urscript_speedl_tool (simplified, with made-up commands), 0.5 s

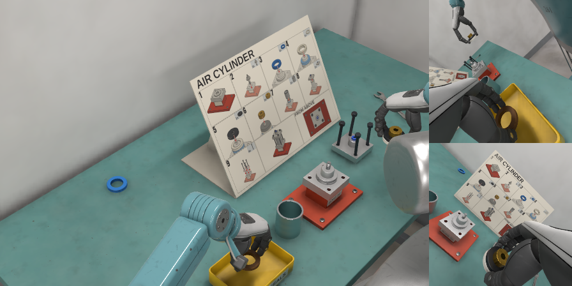R 401 832 977, 0 100 0, -70 0 72, 42, tips 15 18 124, 25 75 126, 6 75 125. L 71 932 721, 0 100 0, -70 -1 -71, 43, tips 15 -17 124, 21 -75 125, 4 -76 125. Base. Camera 1005, 0 66 75, 100 0 0

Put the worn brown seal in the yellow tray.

right: speedl(in_tool([0.000, 0.000, 0.000, 0.00, 0.00, 0.00]), a=5)
right: rq_move(184)
right: set_thumb([0.000, 0.000, 0.000])
right: set_index([0.000, 0.000, 0.000])
right: set_middle([0.000, 0.000, 0.000])
left: speedl(in_tool([0.000, -0.001, 0.087, 0.00, 0.00, 0.00]), a=5)
left: rq_move(181)
left: set_thumb([0.000, 0.000, 0.000])
left: set_index([0.000, 0.000, 0.000])
left: set_middle([0.000, 0.000, 0.000])
set_base([0.000, 0.000, 0.000])
